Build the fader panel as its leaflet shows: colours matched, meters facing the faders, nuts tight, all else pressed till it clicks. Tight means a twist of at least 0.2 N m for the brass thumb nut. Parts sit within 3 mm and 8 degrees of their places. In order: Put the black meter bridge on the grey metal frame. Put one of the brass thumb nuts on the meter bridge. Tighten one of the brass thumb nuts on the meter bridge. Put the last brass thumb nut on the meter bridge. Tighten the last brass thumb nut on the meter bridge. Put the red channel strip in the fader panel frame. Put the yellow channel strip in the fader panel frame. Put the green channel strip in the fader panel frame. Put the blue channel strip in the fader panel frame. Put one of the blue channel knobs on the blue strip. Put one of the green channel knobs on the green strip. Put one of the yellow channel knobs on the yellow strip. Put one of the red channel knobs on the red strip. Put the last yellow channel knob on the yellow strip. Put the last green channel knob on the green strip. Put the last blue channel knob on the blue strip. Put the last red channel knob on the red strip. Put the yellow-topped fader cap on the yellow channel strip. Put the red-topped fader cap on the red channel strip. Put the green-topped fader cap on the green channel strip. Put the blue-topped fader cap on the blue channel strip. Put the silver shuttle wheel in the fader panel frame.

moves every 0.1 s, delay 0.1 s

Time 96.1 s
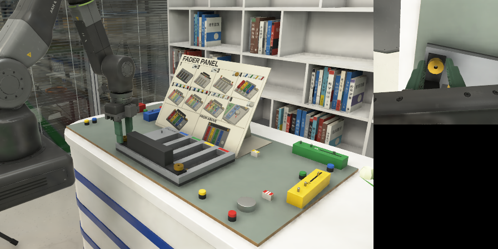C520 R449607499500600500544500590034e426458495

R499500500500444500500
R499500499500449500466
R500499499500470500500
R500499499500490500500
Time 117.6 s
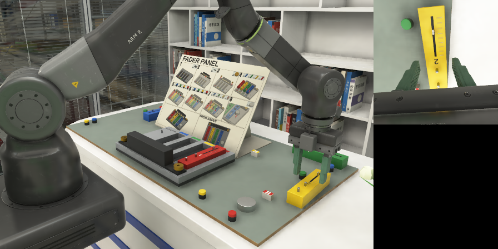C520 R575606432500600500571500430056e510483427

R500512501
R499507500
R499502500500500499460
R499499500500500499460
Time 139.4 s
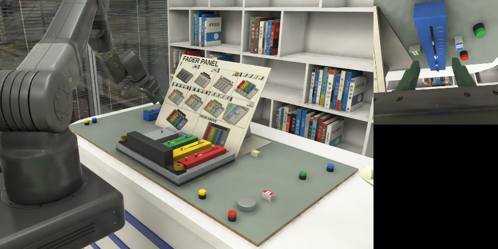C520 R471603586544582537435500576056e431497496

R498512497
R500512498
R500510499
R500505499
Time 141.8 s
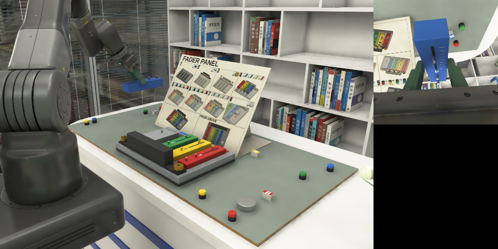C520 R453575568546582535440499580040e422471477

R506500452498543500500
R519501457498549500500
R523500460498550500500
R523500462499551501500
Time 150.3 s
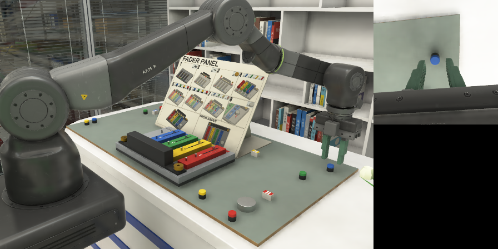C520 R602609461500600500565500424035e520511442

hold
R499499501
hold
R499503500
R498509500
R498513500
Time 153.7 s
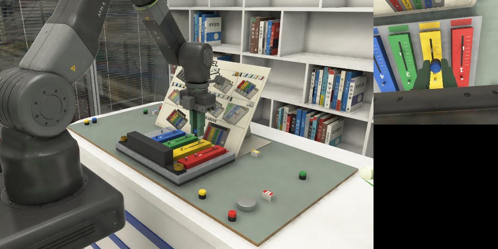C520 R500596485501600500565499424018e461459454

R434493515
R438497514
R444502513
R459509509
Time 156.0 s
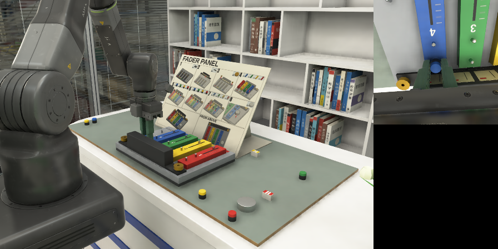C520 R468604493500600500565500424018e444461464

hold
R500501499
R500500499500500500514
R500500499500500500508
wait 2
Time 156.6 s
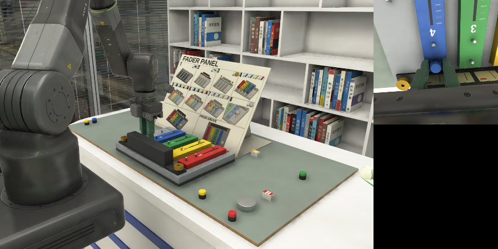C520 R468605493500600500565500424032e444461464

hold
hold
R499497499
R499491499
R502483498
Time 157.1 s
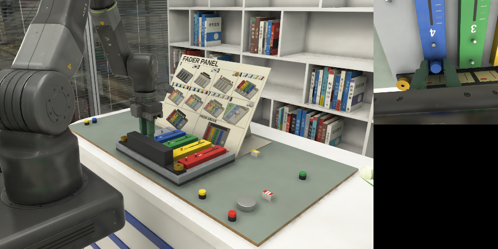C520 R468604493500600500565500424026e443460463

R512475494
R525472490
R541483483
R555498478500500500508
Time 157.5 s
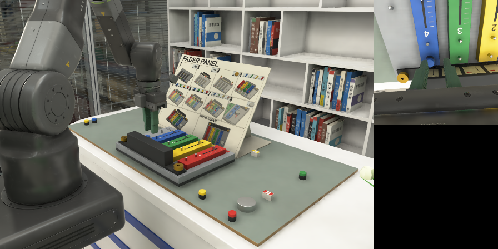C520 R473595491500600500565500424026e445455456

R561505476
R562506476
R562505476
R561505476
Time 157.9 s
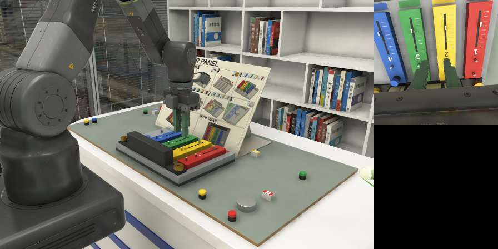C520 R498595481499600500565501424026e460457452

R561505476
R562506476
R562506476
R561505476
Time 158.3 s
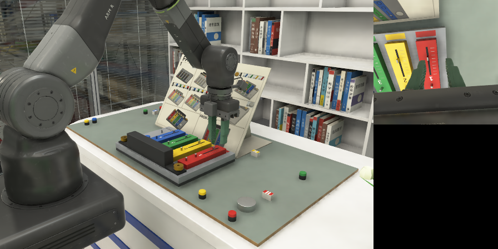C520 R528598470499600500565501424034e481465446

R561505476
R561505476
R561506476
R560506476
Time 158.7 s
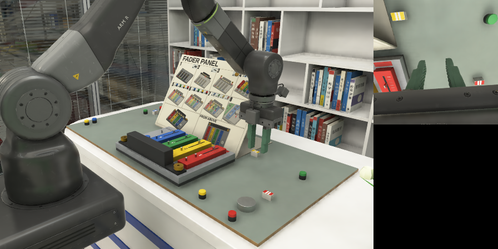C520 R555600460499600500566501424034e497475441

R555508478
R546511482
R527515490
R510516496
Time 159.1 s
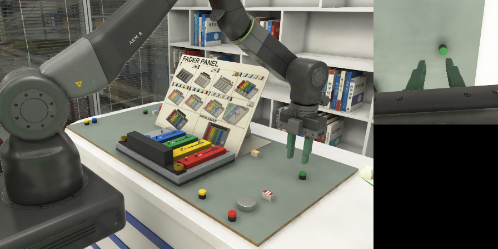C520 R576604451499600500565501424034e507485437

R501509500
R499502500
hold
hold
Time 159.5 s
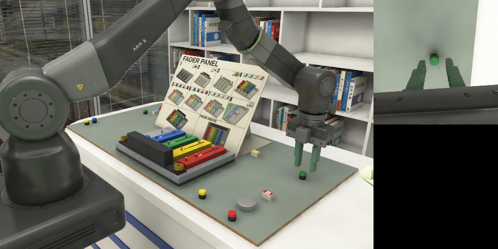C520 R579609450499600500566500424034e510489437

hold
hold
R498499501
R498499502
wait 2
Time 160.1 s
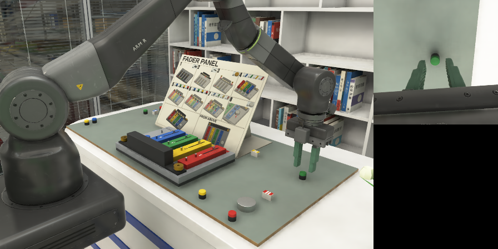C520 R578609451500600500565500424034e510489437

hold
R498506500500499499500
R497512499
R497515499
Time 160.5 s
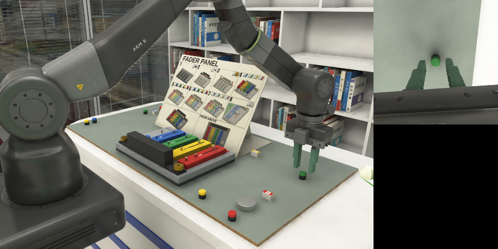C520 R578611451500600500566500425034e510489438

R498513499
R498507500
R499501500500500500466
hold
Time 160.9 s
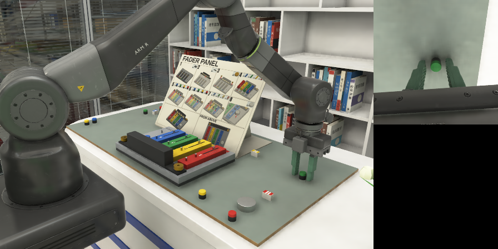C520 R578615451500600500566500425034e512492438

hold
hold
R499498500
R499491500
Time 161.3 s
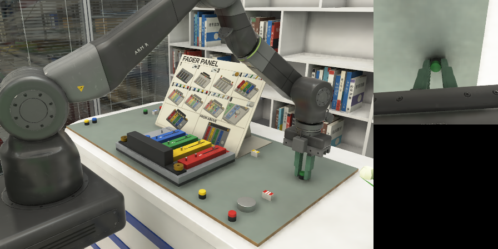C520 R578615451500600500566500425018e512492438

R496481499
R485470495
R471464491
R456467485
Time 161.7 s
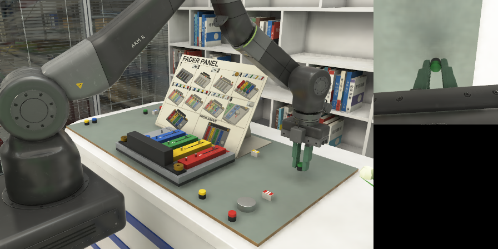C520 R574606449501600500566500425018e508486437

R445473481
R442478480
R446480482
R461486487
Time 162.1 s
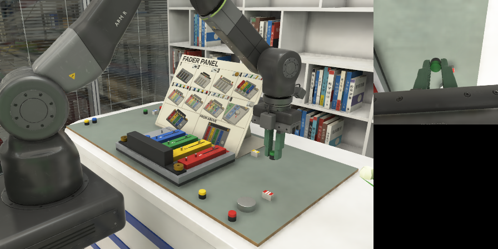C520 R551595441501600500566500425018e493467431

R476491492
R488496496
hold
hold
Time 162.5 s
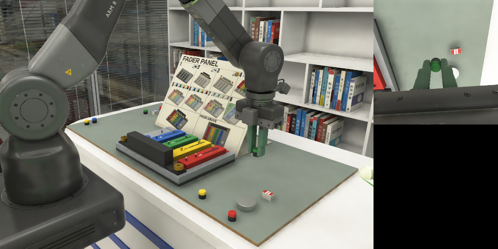C520 R542592438500600500566500425018e486460429

hold
hold
B500501500
B500507500
B500519500
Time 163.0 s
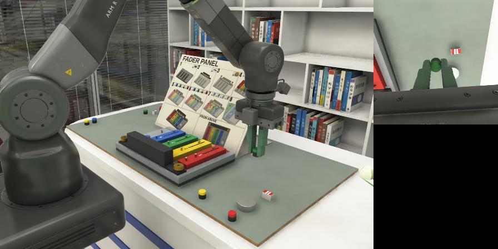C520 R542592438500600500566500425018e486460429

B500532500
B500544500
B500553499
B500558499
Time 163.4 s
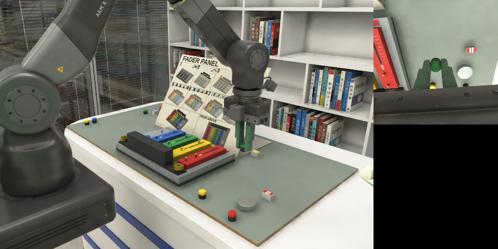C520 R532592450500600500566500425018e473460443

B500561499
B500562500
B500559500
B500552500
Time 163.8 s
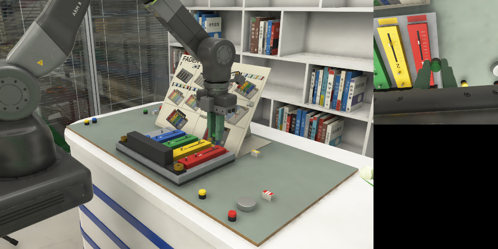C520 R516592467500600500566500425018e460460458

B500543499
B500532499
B500519500
hold
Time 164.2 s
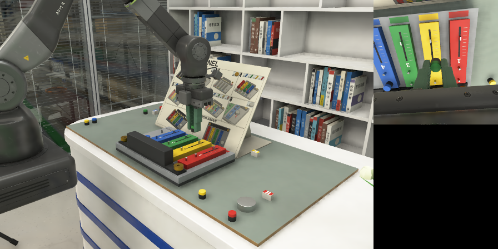C520 R503591482500600500566499425018e447460472

hold
hold
hold
hold
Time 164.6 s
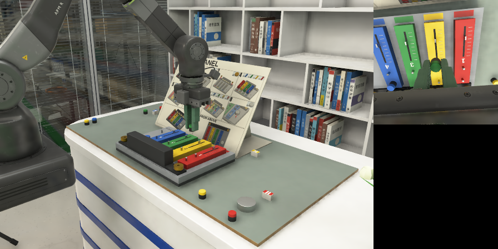C520 R503592483500600500566500425018e446460473

R492500499
R482500499
R467500498
R454502497
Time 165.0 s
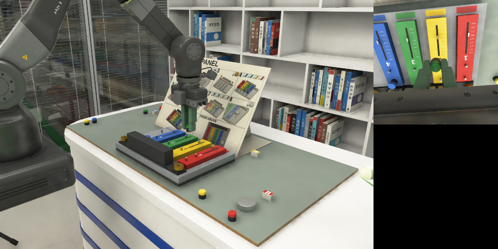C520 R498592483500600500566500425018e442457473

R450507497
R456513498
R473517498500500501500
R490516499
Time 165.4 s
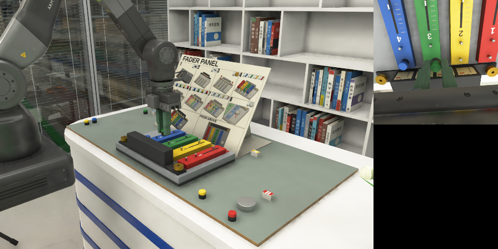C520 R478596481500600500566499425018e438455476

R498510500
hold
R499499499
hold
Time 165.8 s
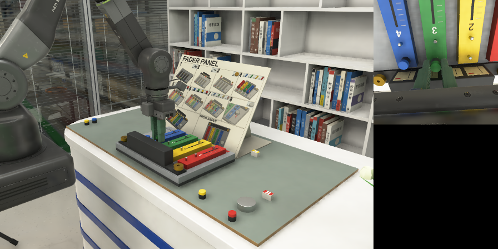C520 R477600481500600500566500425018e439457477

hold
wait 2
R500500499
hold
hold
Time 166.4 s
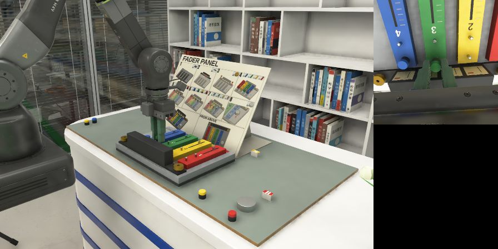C520 R478600481500600500566500425018e440457477

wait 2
R500501499
R500503499
R500505499
R499505500
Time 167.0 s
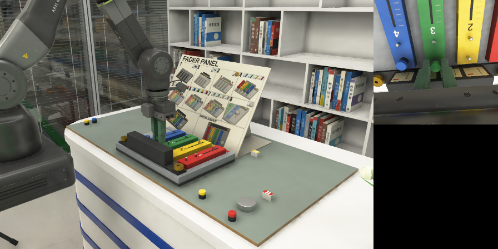C520 R478601481500600500566500425018e440457477

R499505500
R499505500500500499500
R499505500
R499505500
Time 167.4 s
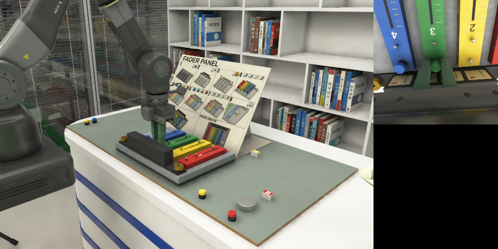C520 R478604481500600500566500425018e443459479

R500505499
hold
R500503500
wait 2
R500502500
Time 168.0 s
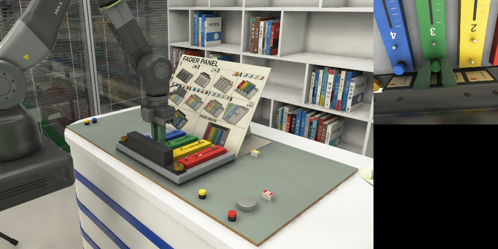C520 R478604481500600500566500425018e443460479

R500500500500500500514
R500500500500500500509
hold
hold
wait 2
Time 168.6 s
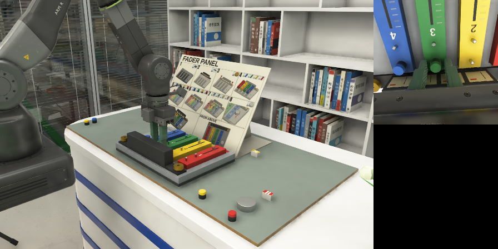C520 R478604481500600500566500425026e443460479

R499498499
R499492499
R499483499
R501472496
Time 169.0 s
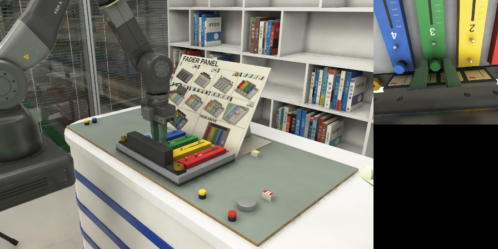C520 R478602481500600500566500425027e442459478

R505465490500502500500
R513469475500504500500
R522479460500506500508
R528489450500507500500
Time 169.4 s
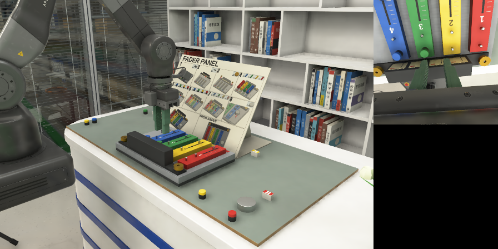C520 R482589473500600500563500422027e435452469

R530496446500507500500
R531500445500508500500
R531501445499508500500
R530504446499508500500
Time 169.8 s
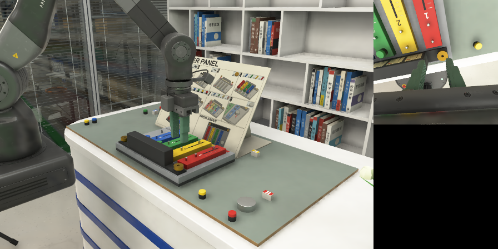C520 R496588450500600501553501415035e441453457

R528510449499507500500
R522521461499505499500
R514530474499504499500
R507534486
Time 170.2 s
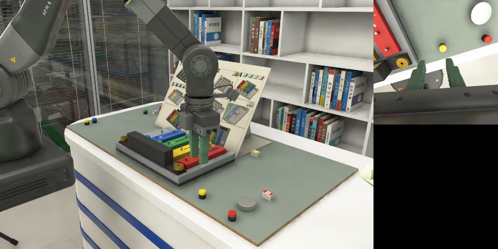C520 R507596430500600500545500411035e455462445

R502533494
R500527499
R499519500
R499509500
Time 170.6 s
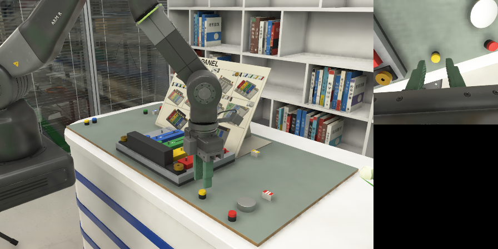C520 R508607428500600500544500410035e463468444

R499502500
hold
hold
R499506500
R498512500500501500500
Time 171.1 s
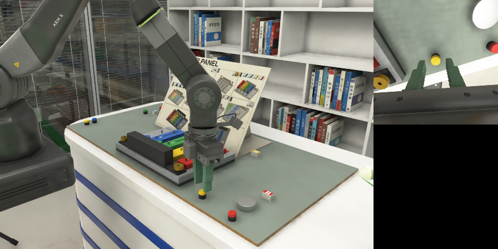C520 R508609428500600500544500410035e464470444

R498515500
R499513500
R499507500
R499502500500500500466
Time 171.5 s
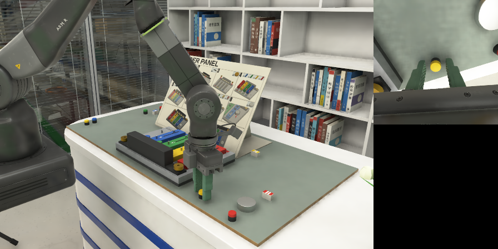C520 R508615428500600500543500410035e468474444

hold
hold
hold
hold
hold
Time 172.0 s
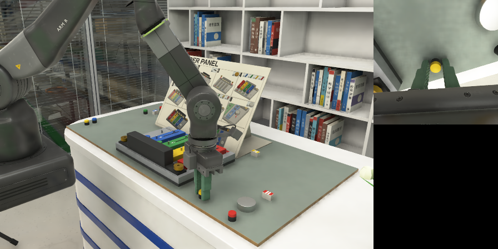C520 R508615428500600500543500410018e468474444

R498497500
R499491501
R499484501
R499474500
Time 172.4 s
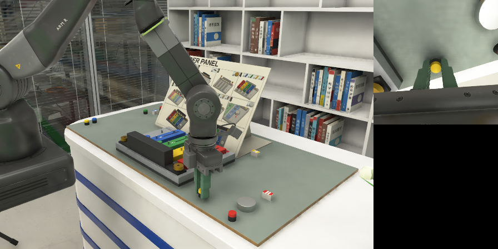C520 R508614428500600500543500410018e467473445

R499466500
R499462500
R497463503
R491471516
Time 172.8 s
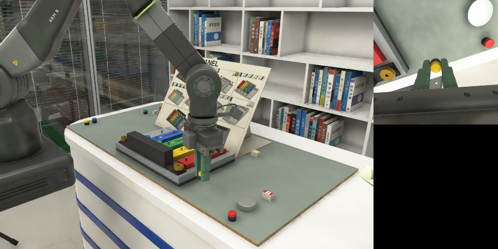C520 R508601428500600500543500410018e459465445

R484480532
R477490546
R473497553
R472499556
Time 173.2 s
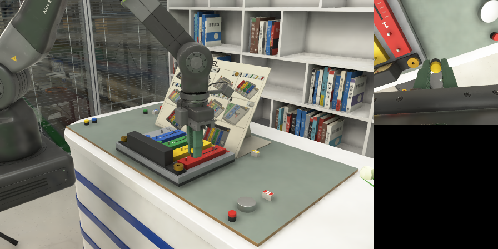C520 R500591444500600499543499410018e447456455

R473501555
R476508548
R481516538
R489519522
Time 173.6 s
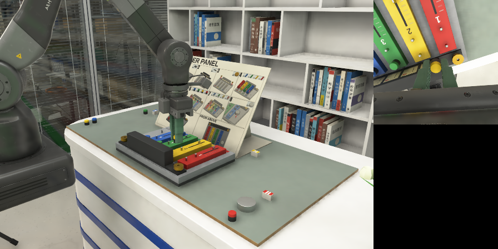C520 R490594466500600499544499410018e443456467

R495517507
R499509500
hold
hold
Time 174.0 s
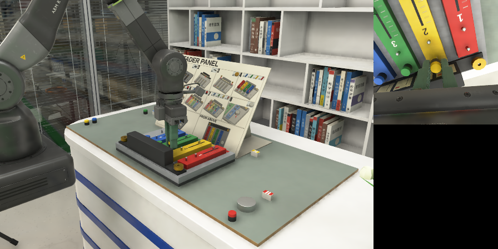C520 R488600469500600500543500410018e446458469

hold
R499500500
R499502500
R499504500
R499504500
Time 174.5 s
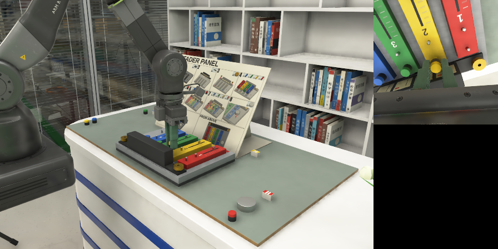C520 R488600469500600500543500410018e447459470

R499505500
R499505500
R499505500
R499505500
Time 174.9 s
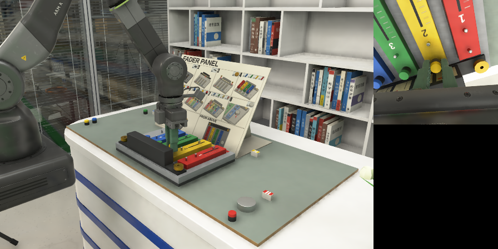C520 R488603469500600500543500410018e449461470

R499505500
R499505500
hold
hold
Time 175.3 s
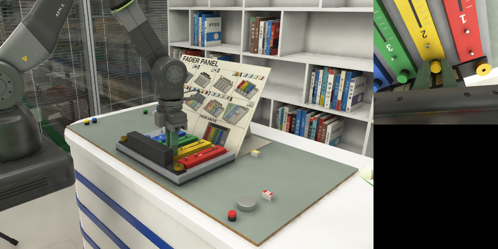C520 R488605469500600500543500410018e450462471

hold
R499500501501499500515
R499500501501499500508
hold
R499500500500500500500
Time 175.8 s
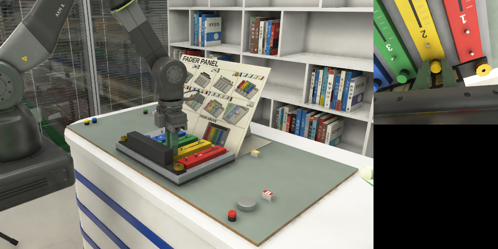C520 R488605469500600500544500410018e450462471

hold
hold
R499498500
R499491500
R499483499
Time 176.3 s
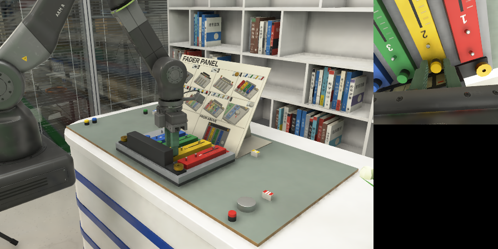C520 R488604469500600500544500410026e450462471

R503473493500501500500
R508467483500502500500
R518476467500504500500
R526489452500506500508
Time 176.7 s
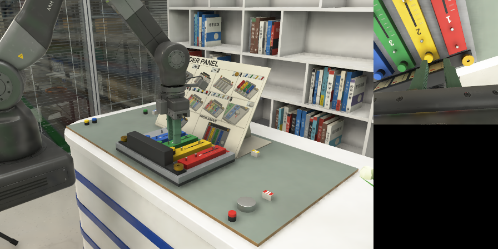C520 R492592462500600500541500409026e443455463

R530498444500507500500
R530500443500507500500
R530500443499506500500
R531499443499506500500
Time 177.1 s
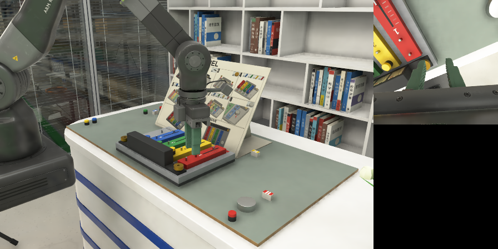C520 R504591441500600501533501406034e449457452

R531499444499507499500
R530502445499507499500
R526510450500506500500
R522519458500505500500
